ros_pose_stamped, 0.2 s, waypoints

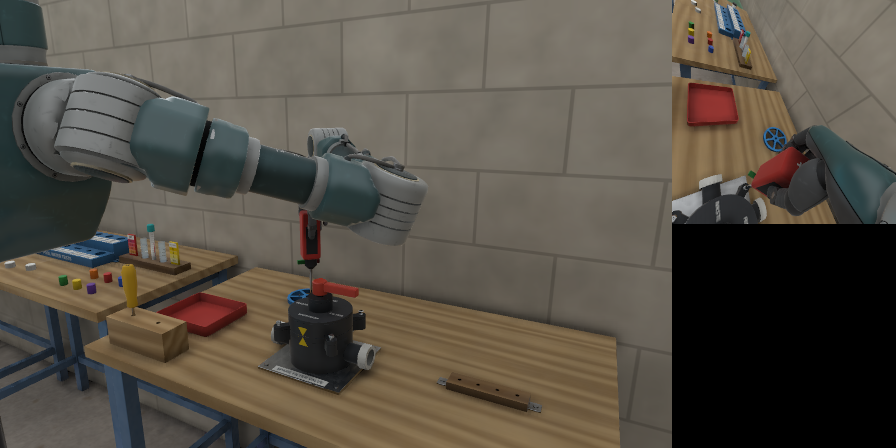R 581 -76 273, -3 1 -100, 70 71 -1, 37, tips 16 19 124, 20 70 125, 3 70 125, -12 65 121, -28 66 109. Base. Camera -266 -640 538, 84 49 -24, 50 -87 -1
pose: {position: {x: 0.5806, y: -0.0756, z: 0.2733}, orientation: {x: -0.379, y: -0.925, z: 0.000, w: 0.019}}
gripper: {position: 0.0365}
thumb: {thumb_x: 0.0159, thumb_y: 0.0188, thumb_z: 0.1244}
index: {index_x: 0.0203, index_y: 0.0703, index_z: 0.1252}
middle: {middle_x: 0.0034, middle_y: 0.0703, middle_z: 0.1247}
ring: {ring_x: -0.0123, ring_y: 0.0646, ring_z: 0.1213}
little: {little_x: -0.0277, little_y: 0.0657, little_z: 0.1090}
base: {forward: 0.0000, left: 0.0000, turn_left: 0.000}

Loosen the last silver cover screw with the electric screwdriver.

pose: {position: {x: 0.5795, y: -0.0761, z: 0.2669}, orientation: {x: -0.378, y: -0.926, z: 0.003, w: 0.021}}
gripper: {position: 0.0215}
thumb: {thumb_x: 0.0155, thumb_y: 0.0418, thumb_z: 0.1193}
index: {index_x: 0.0205, index_y: 0.0568, index_z: 0.1215}
middle: {middle_x: 0.0041, middle_y: 0.0637, middle_z: 0.1233}
ring: {ring_x: -0.0126, ring_y: 0.0628, ring_z: 0.1207}
little: {little_x: -0.0276, little_y: 0.0656, little_z: 0.1090}
